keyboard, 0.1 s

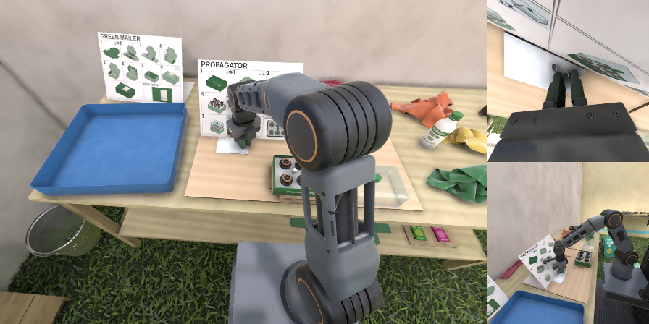R 1 530 469, 1 100 0, 83 0 56, 13. Base. Camera 553, 0 81 59, 100 0 0

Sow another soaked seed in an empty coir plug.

> x3
